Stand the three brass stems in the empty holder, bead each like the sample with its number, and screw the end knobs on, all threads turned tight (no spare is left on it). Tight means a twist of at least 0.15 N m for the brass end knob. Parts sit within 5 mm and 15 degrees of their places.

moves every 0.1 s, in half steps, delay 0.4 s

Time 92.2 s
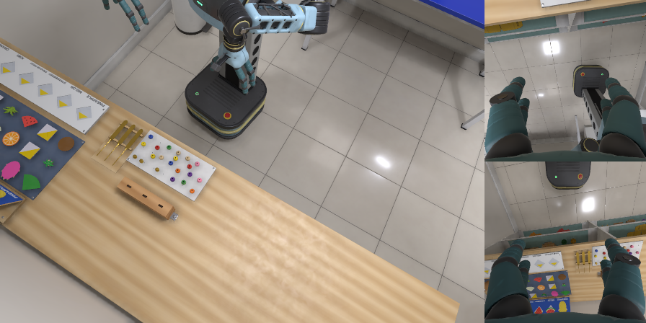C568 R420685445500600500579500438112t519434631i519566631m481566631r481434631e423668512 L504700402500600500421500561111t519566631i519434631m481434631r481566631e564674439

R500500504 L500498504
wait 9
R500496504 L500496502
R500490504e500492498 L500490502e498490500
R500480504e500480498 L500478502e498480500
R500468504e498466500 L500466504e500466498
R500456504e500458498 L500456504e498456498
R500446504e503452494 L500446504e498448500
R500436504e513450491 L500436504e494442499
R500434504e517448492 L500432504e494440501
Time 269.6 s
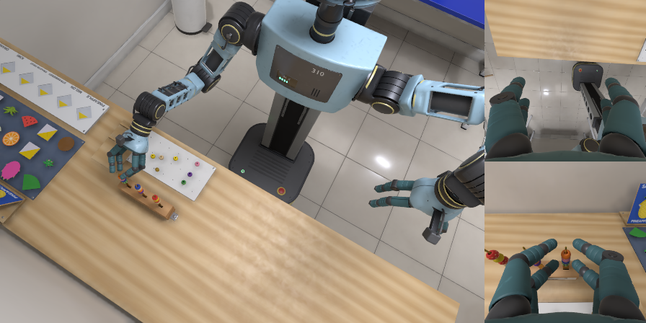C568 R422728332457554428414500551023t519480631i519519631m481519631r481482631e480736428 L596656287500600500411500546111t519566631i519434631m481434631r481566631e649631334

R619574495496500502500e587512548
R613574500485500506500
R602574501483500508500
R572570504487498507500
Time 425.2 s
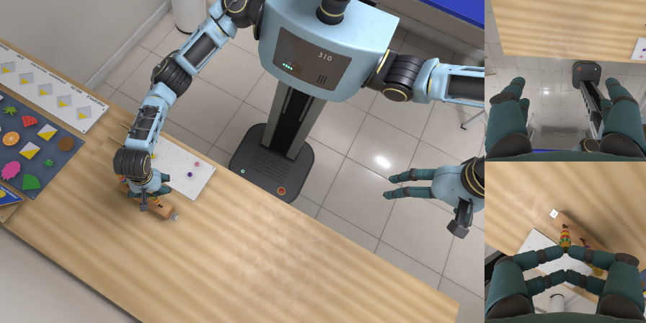C568 R447728316500600499400500496003t519491609i519511610m481506607r481495607e460690389 L597641287500600500411500546111t519566631i519434631m481434631r481566631e649615334

R512500483500634500500
R507500489500596500500
R505500494500550500500
hold
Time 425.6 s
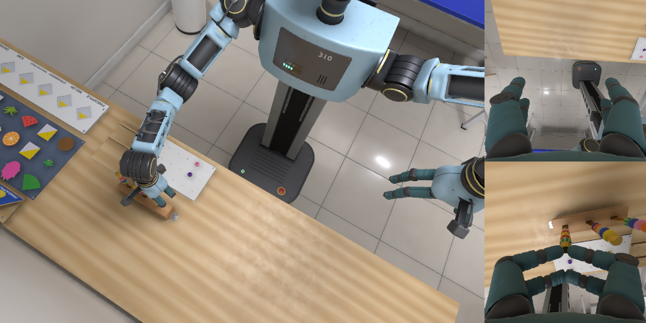C568 R450728314500600500430500572003t519491609i519511610m481506607r481495607e465693387 L597641287500600500411500546111t519566631i519434631m481434631r481566631e650615334

hold
hold
R500500504500498500500t500506496i500491494m500494496r500505496
R500500504500494500500t500502499i500497498m500498499r500502499
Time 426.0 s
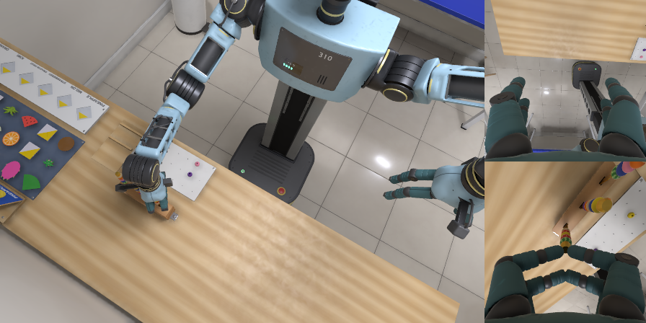C568 R452728311500600500486500599003t519491609i519511610m481506607r481495607e470694383 L597641287500600500411500546111t519566631i519434631m481434631r481566631e650615334

R500500504500490500500t500499500i500501500m500501500r500499500
R497500506500482500500t500496500i500504500m500503500r500497500
R497500510500462500500t500494500i500506500m500505500r500495500
R495500513500438500500t500491500i500509500m500509501r500491501
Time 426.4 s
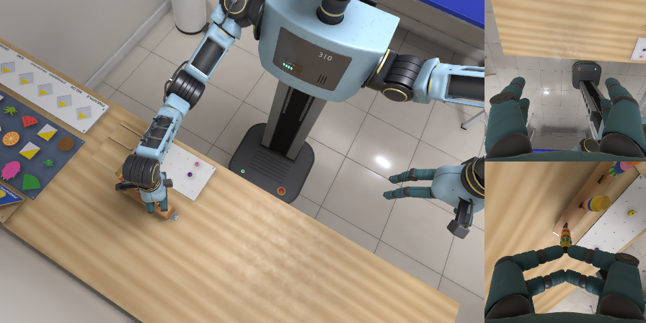C568 R452728311500600500486500599004t519491609i519511610m481506607r481494607e470694383 L597641287500600500411500546111t519566631i519434631m481434631r481566631e650615334

R492500517498406500500t500495500i500505500m500509501r500491501
R490500519498380500500e468490521
R484500518500364500500e463482522
R480498516500360500500i500499500r500498501
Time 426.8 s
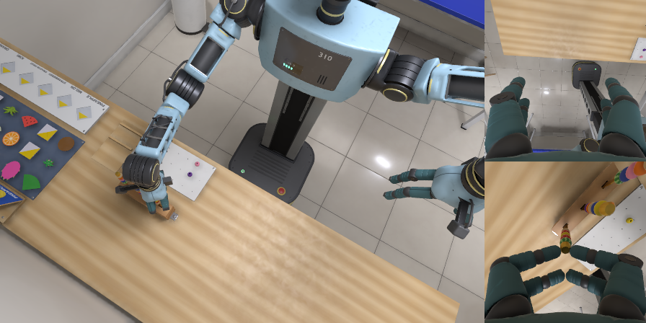C568 R451728312500600500466500594015t519485610i519516610m481511608r481489608e468694384 L597641287500600500411500546111t519566631i519434631m481434631r481566631e650615334

R479498512500358500500
R477498506500358498500
R478498502500358500500
R478498498500358500500
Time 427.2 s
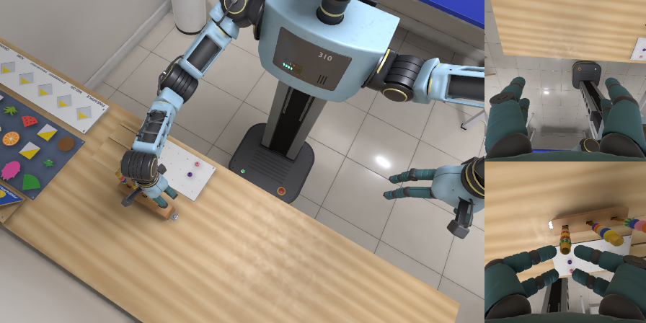C568 R449728315499600500416500555020t519482610i519518610m481517609r481483608e464693387 L597641287500600500411500546111t519566631i519434631m481434631r481566631e650615334

R479498494500358500500
R483498488500358500500
R486500484500358500500
R490500483498358500500
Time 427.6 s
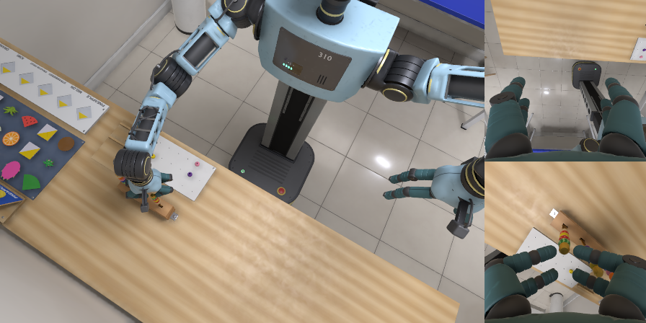C568 R445728315500600500407500464019t519482610i519517610m481517609r481482609e459688389 L597641287500600500411500546111t519566631i519434631m481434631r481566631e650615334

R494498481498358500500
R500498480498358500500
R506498481500358500500
R510498481500358500500
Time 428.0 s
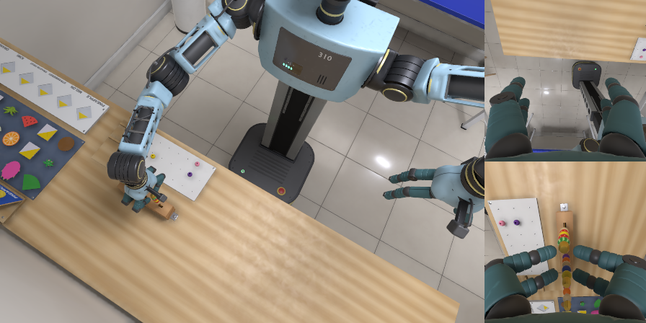C568 R442728313500600500455500411019t519482610i519517610m481517609r481482609e458684388 L597641287500600500411500546111t519566631i519434631m481434631r481566631e650615334

R514498483500356500500
R517498488500356500500e506478485
R519498490498358500500
R521498496498358502500
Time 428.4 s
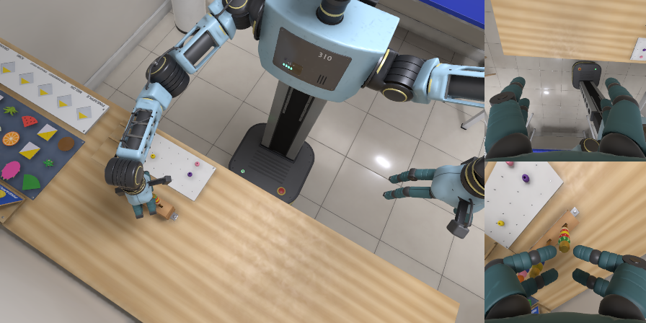C568 R442728309500600500537500407019t519482610i519517610m481517609r481482609e459680384 L597641287500600500411500546111t519566631i519434631m481434631r481566631e650615334

R522498500498358500500
R521498506500358500500
R523498509500358500500
R521500514500358500500
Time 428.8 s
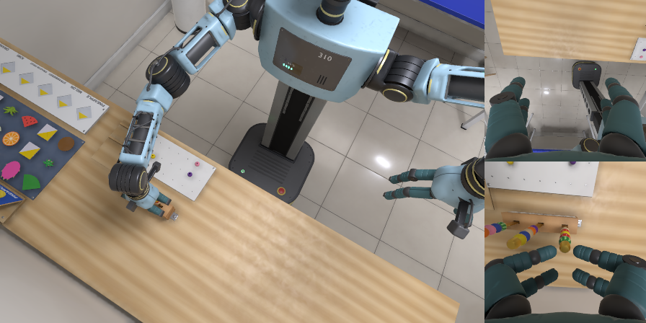C568 R446728306500600500597500477019t519482610i519517610m481517609r481482609e460677382 L597641287500600500411500546111t519566631i519434631m481434631r481566631e650616334

R518500518500358500500
R512500521500366500500
R508498517500404500500
hold
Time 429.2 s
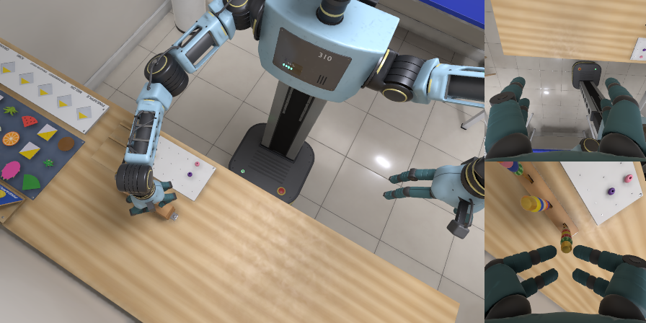C568 R450728307500600500582500558019t519482610i519517610m481517609r481482609e459677383 L597641287500600500411500546111t519566631i519434631m481434631r481566631e650616334

hold
hold
hold
Rt500505500i500494500m500495501r500505500
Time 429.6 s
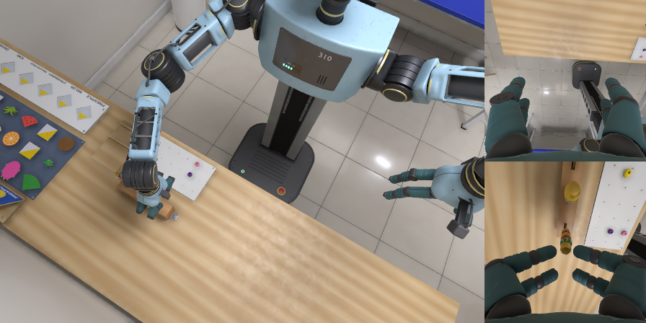C568 R451728309500600500533500595019t519482610i519517610m481517609r481482609e456677386 L597641287500600500411500546111t519566631i519434631m481434631r481566631e650616334

R502498502498502500500
R502498502498504500500t500505500r500505500
R502500502500506500500t500506500i500494500m500495500r500505500
R500500502500508500500t500505500i500494500m500495500r500505500
R500500500500514500500i500497500m500495500r500505500
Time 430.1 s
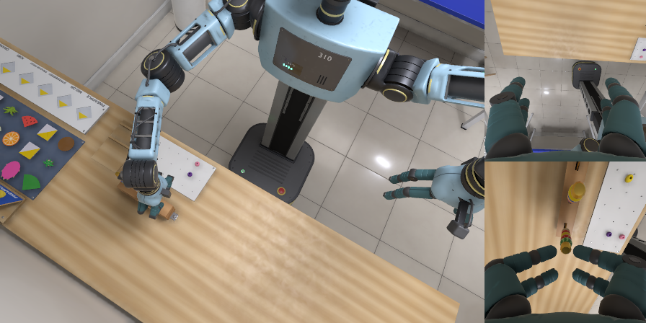C568 R451728309500600500532500595014t519485610i519515610m481516609r481484609e456677386 L597641287500600500411500546111t519566631i519434631m481434631r481566631e650616334

R498500498500536500500t500499499i500500499m500495500r500505500
R495500493500562498500m500495500r500505500
R491500489500596498500t500504497i500494496m500497497r500503497e514494483
R485500488500620500500
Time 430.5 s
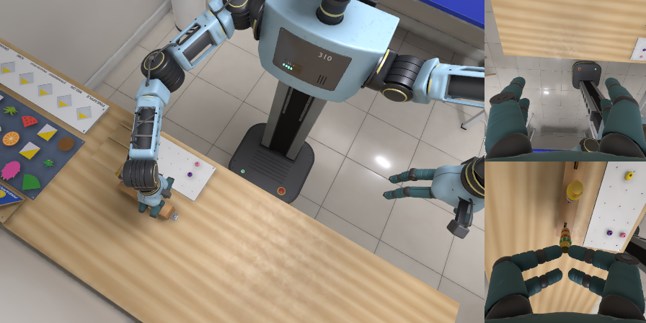C568 R451728309500600500535500594004t519490610i519510610m481511609r481489609e456677386 L597641287500600500411500546111t519566631i519434631m481434631r481566631e650616334

R481500490500636500500
R481500494500640500500t500504498i500494497m500497497r500502498
R478500500500642500500i500493496r500503498
R477500504500642500500t500505497m500496497
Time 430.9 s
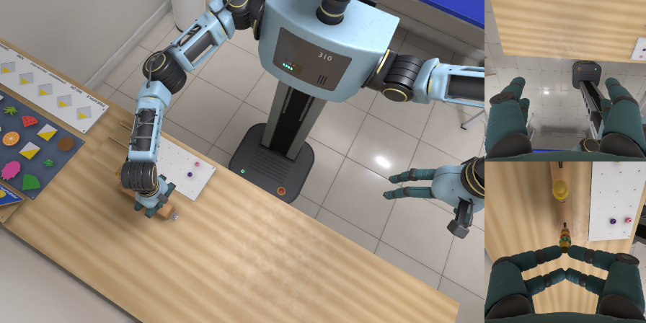C568 R450728308501600500569500572004t519490609i519510609m481506609r481493609e458677384 L597641287500600500411500546111t519566631i519434631m481434631r481566631e649615334

R477500508500642500500i500492495r500504497
R479500512500642500500
R482500516500642500500t500506496i500491494m500495496r500505496
R486500521500642500500e493510513
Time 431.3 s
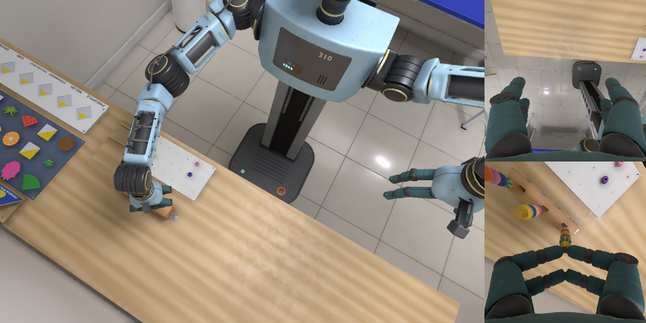C568 R447728306501600500600499508003t519490609i519510610m481506608r481493608e460677382 L597641287500600500411500546111t519566631i519434631m481434631r481566631e650615334

R489500523500642500500t500507496i500489493m500494496r500506496e490512517
R493500525500642500500e490514519
R497500526500642500500t500508495i500488491m500493495r500507495
R503500526500642500500
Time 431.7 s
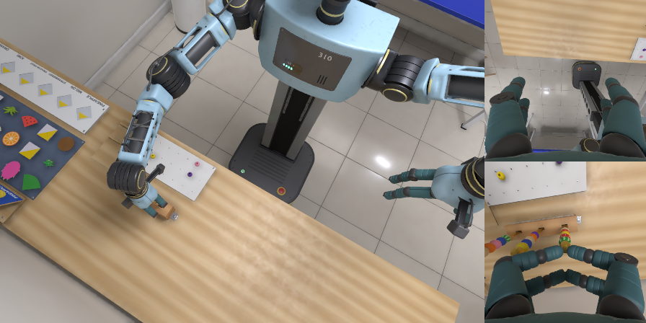C568 R444728307501600500572499431003t519490609i519510610m481506607r481494607e460678382 L597641287500600500411500546111t519566631i519434631m481434631r481566631e650615334

R507502525500642500500
R512502523500642498500
R516502520500642498500
R518500516502642498500
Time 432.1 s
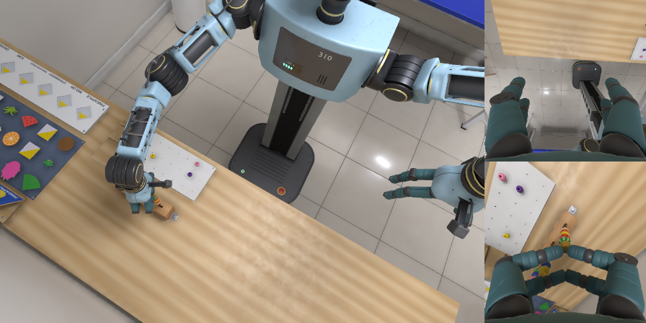C568 R442728311500600499486499401003t519490610i519510610m481505607r481494607e458682387 L597641287500600500411500546111t519566631i519434631m481434631r481566631e650615334

R521500510502642500500
R524500505502644500500e519522496
R526500501500642500500e519520492
R523500496500642500500
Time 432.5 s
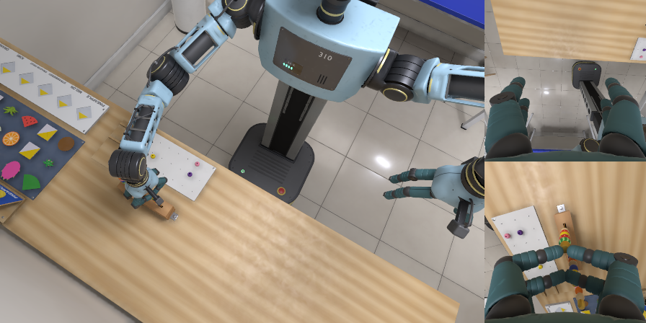C568 R444728315500600499423500436003t519490610i519510610m481505607r481494607e458686389 L597641287500600500411500546111t519566631i519434631m481434631r481566631e650615334

R521500492500642500500
R517500488500644500500
R516500486500642498500
R512500483500634498500
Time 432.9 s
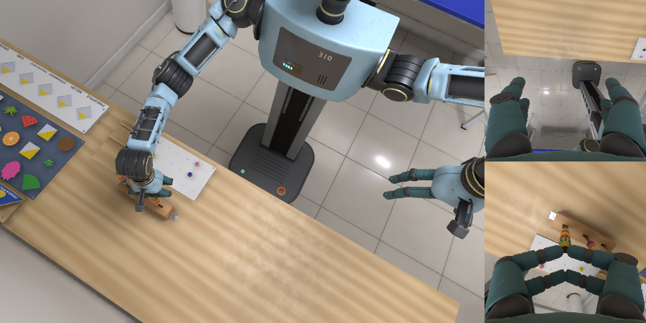C568 R448728315500600499403500526003t519490610i519510610m481505607r481494607e462691389 L597641287500600500411500546111t519566631i519434631m481434631r481566631e650615334

R507500489500594500500
R503500494500550500500
hold
R500500504500504500500t500507495i500489492m500494496r500506496
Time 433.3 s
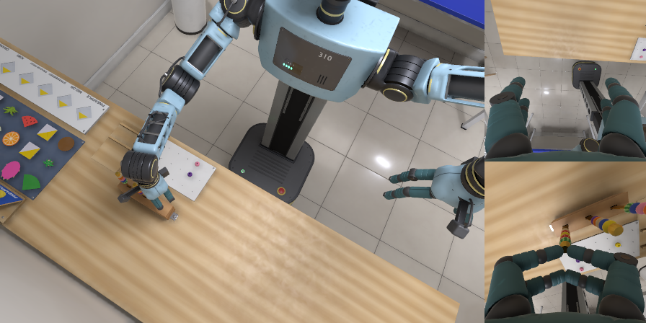C568 R451728313501600499455501590003t519490610i519510610m481505607r481494607e468694385 L597641287500600500411500546111t519566631i519434631m481434631r481566631e650615334

Rt500505496i500492494m500497498r500503498
Rt500504497i500493496m500498499r500502499
hold
R500500502t500503498i500495497m500498499r500502499
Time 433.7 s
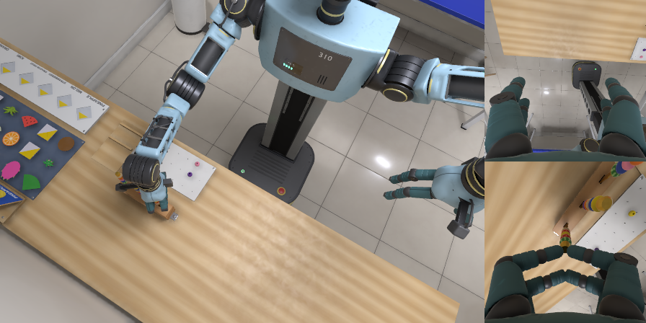C568 R452728311500600499486501599003t519490610i519510610m481505607r481494607e469694383 L597641287500600500411500546111t519566631i519434631m481434631r481566631e650615334

R500500502500498500500t500501499i500498499m500499499r500501499
R500500504500494500500t500499500i500501500m500501500r500499500
R500500504500490500500t500497500i500504500m500503500r500497500
R499500506500482500500t500494500i500506500m500505500r500495500
R497500508500462500500t500491499i500509499m500509500r500491500
R497500514500438500500t500494500i500506500m500508501r500492501e478494514
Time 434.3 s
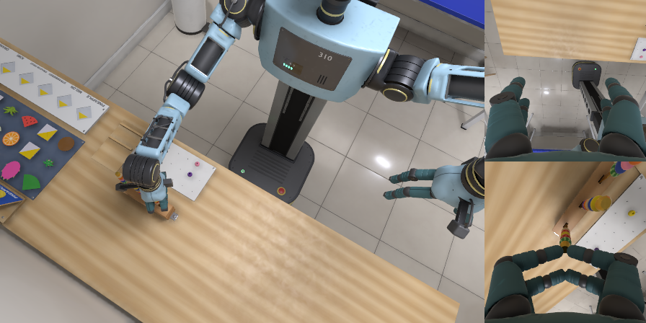C568 R452728311500600500485500599004t519490610i519510610m481507608r481493608e469694383 L597641287500600500411500546111t519566631i519434631m481434631r481566631e650615334

R492498517500406500500t500498500i500503500m500506501r500494501
R490498519500384500500
R484500518500370500500i500500499m500502500
R482500514498364500500
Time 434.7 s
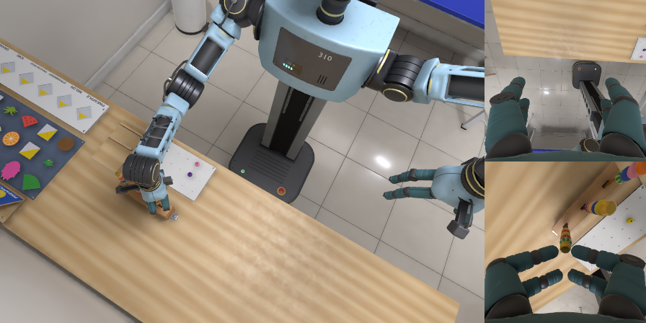C568 R451728312500600500471500596017t519483609i519516610m481513608r481487608e469694384 L597641287500600500411500546111t519566631i519434631m481434631r481566631e650615334

R479500512498362498500m500501500
R479498508500362498500
R477498504500364500500
R480498498500364500500
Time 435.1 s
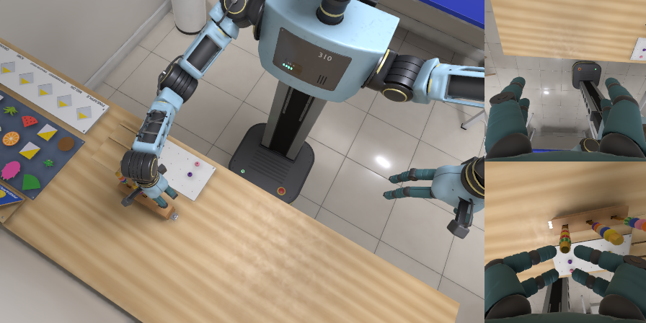C568 R449728315500600500412500547019t519482609i519518609m481517609r481483609e463692388 L597641287500600500411500546111t519566631i519434631m481434631r481566631e650616334

R479498494498364500500
R483498490500362500500
R485500486498362500500
R490498483500362500500
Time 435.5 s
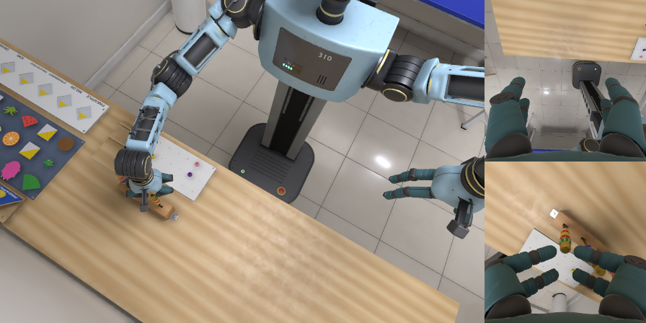C568 R446728315500600500402500478019t519482609i519518609m481517609r481483609e460689389 L597641287500600500411500546111t519566631i519434631m481434631r481566631e649616334

R494498481498364500500e500466480
R498498482498364500500
R502498482498362500500
R506498483498362502500
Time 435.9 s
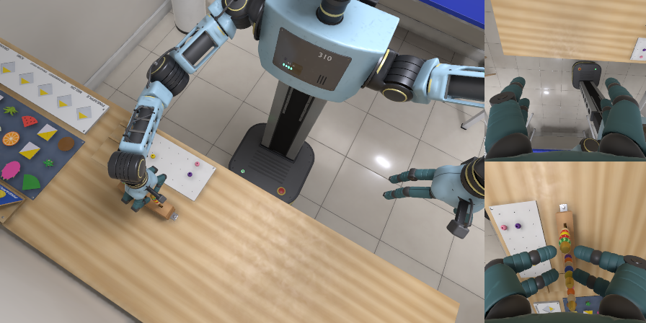C568 R443728313500600500458500409019t519482609i519518609m481517609r481483609e458684387 L597641287500600500411500546111t519566631i519434631m481434631r481566631e650616334

R510498483500362502500
R514498485500364502500
R517498488500362500500
R521500492500362500500
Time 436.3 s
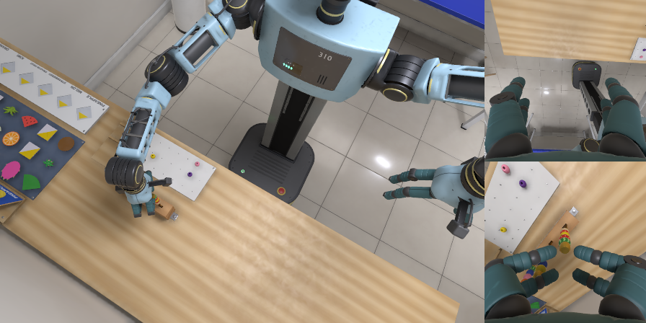C568 R443728310501600500528500404019t519482609i519518609m481517609r481483609e458680385 L597641287500600500411500546111t519566631i519434631m481434631r481566631e650615334

R520498498498362500500
R522498502498364500500
R521498506498364500500
R521500510500364500500
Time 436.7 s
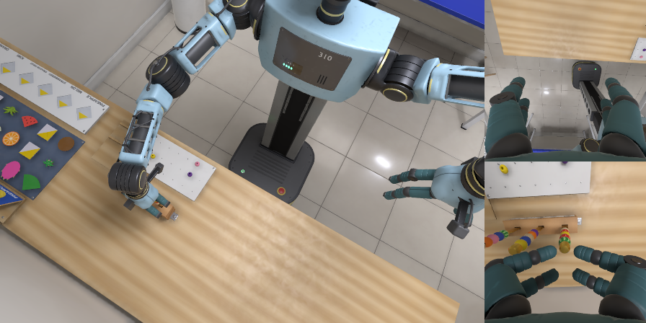C568 R445728306500600500593500464019t519482609i519518609m481517609r481483609e460677382 L597641287500600500411500546111t519566631i519434631m481434631r481566631e650615334

R521500514500362500500e487494511
R516498518500370500500
R510498515500408500500
R505498511500452500500
